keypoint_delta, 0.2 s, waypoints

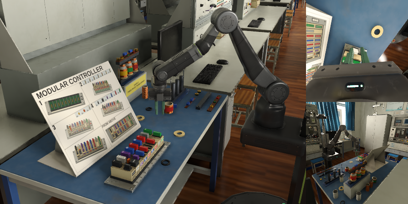R 28 739 1522, -1 100 -2, 100 1 0, 21. Base. Camera 886, 0 41 91, 100 1 0

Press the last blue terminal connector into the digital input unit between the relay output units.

R518501565498500498496500477 B500500500
